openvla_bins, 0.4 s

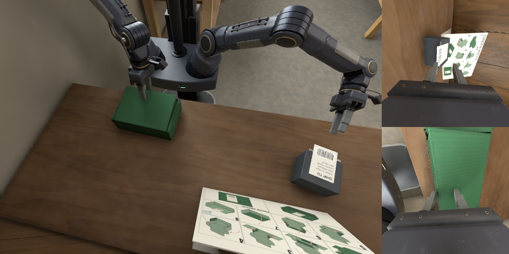R -179 -137 748, -3 65 76, -25 73 -64, 43. L 495 9 630, -39 92 -7, -18 -15 -97, 36. Base. Camera 1548, -4 -45 -89

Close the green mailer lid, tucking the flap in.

130 129 137 184 141 119 99 128 128 128 128 128 128 84 128 128 128
